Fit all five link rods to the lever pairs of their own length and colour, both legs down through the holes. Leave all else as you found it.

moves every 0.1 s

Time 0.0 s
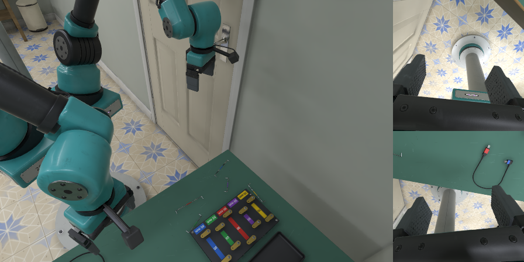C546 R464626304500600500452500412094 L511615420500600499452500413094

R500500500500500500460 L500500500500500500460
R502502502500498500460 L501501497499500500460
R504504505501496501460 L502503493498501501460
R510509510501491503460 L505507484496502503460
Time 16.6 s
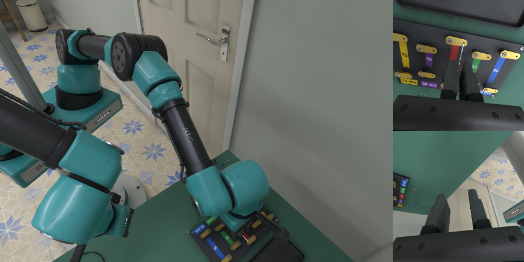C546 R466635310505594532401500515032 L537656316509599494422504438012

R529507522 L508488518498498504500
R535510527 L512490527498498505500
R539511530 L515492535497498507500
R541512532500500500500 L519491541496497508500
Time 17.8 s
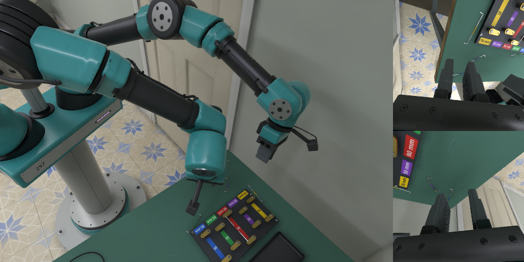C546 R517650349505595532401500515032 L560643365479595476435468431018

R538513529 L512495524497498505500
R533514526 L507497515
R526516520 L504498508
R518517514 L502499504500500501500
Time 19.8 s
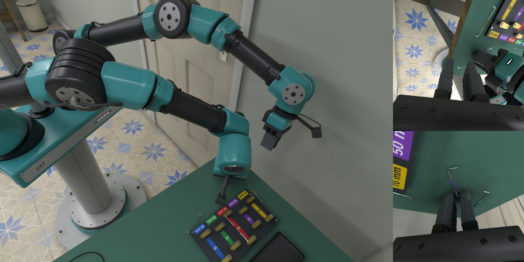C546 R534667362505595532401500516011 L563642373474593473438463431018

R500502500500500500489
hold
hold
hold
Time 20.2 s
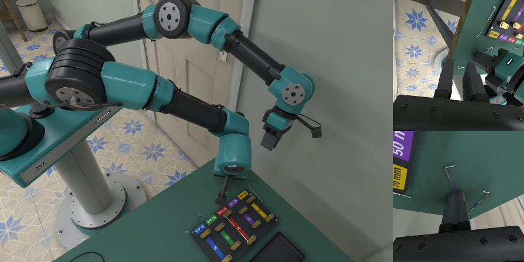C546 R534667362505595532401500517000 L563642373474593473438463431018

hold
hold
R500500500
hold
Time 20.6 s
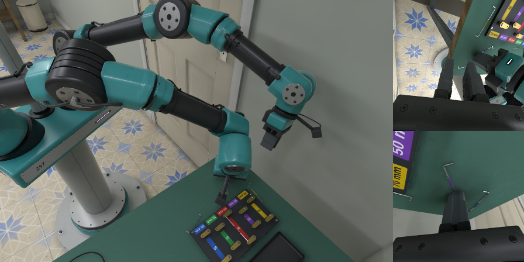C546 R534667362505595532401500516000 L563642373474593473438463431018

hold
hold
R500500500
hold
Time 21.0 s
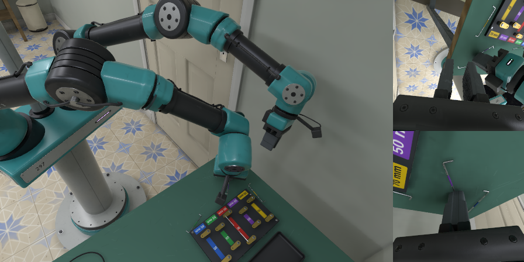C546 R534666362505595532401500516000 L563642373474593473438463431018

hold
hold
R500501500500500500510
R500501500500500500509
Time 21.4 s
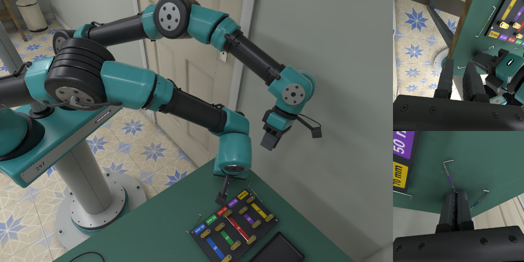C546 R534666362506595532401500517004 L563642373474593473438463431018

hold
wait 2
R500499500
R500496500500500500524
R500491500
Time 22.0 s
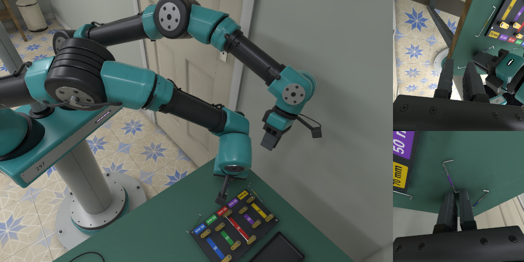C546 R534666362505595532401500517012 L563642373474593473438463431018

R500488500
R500488500
R500490500
hold
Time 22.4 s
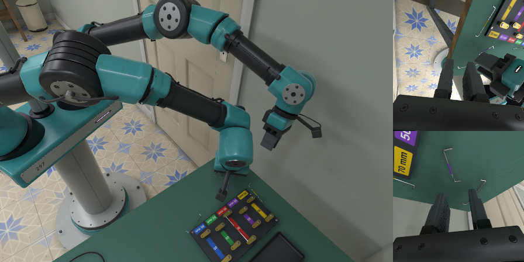C546 R534661362506595532401500517032 L563642373474593473438463431018

R500499500
hold
hold
R500502499500500500478
R500504498
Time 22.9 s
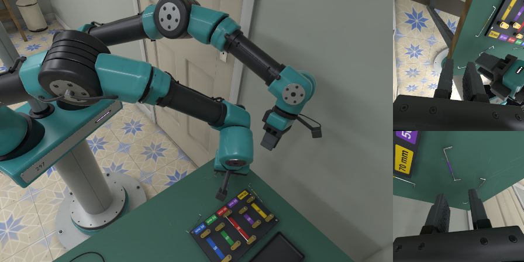C546 R534661362505595532401500517030 L563642373474593473438463431018

R500507497500499500500
R500509497500498500500
R500509497
R501506498
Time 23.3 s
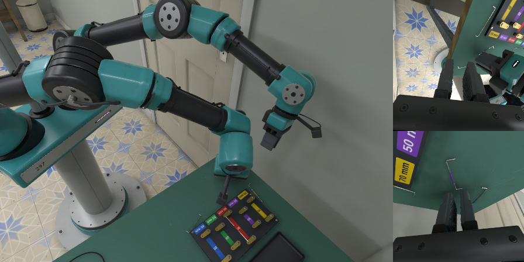C546 R534664361505595532401500515010 L563642373474593473438463431018

R501505499
R500504500
R500504500
R500503500
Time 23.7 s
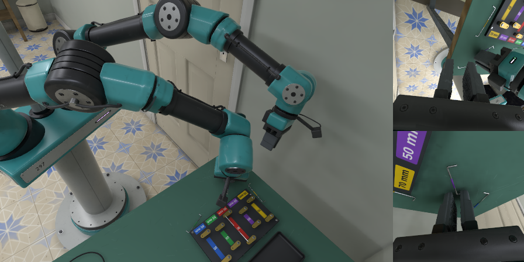C546 R534666361505595532401500515010 L563642373474593473438463431018

R500503500
hold
R500502500500499500490
hold
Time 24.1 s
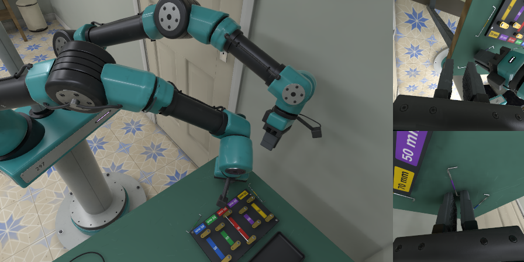C546 R534667361504595532401500514006 L563642373474593473438463431018

R500502500500500500500
hold
hold
hold
R500498500
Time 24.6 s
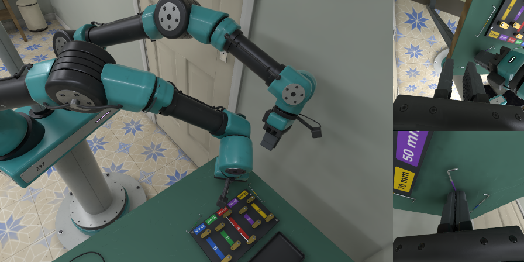C546 R534667361504595532401500514001 L563642373474593473438463431018

R500494500
R500487501
R499482500500499500500
R497481499500495500500 L497501497499500501500
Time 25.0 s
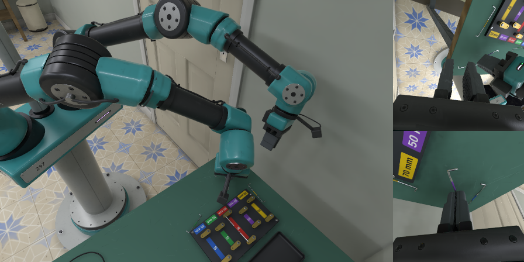C546 R534662361504595532401500514001 L563642373474593473438463431018

R495483497500491500500 L492502493498500502500
R492488496500485499500 L484504487496500503500
R490493494501480496500 L476505481494500505500
R487496493504475491500 L469507475492500507500
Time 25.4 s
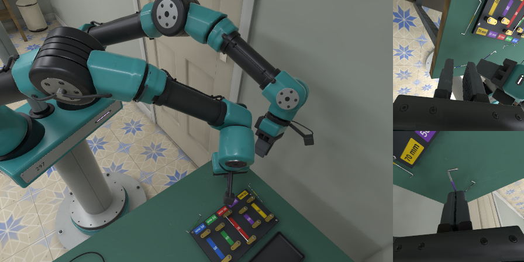C546 R531656359500594533400503492001 L556643367470590468440456433018

R486496493507473487500 L464507471491500509500
R486495494511474483500 L461508468490500509500
R487494494515477479500 L462508469490500509500
R487494495519483479500 L467507474492500508500
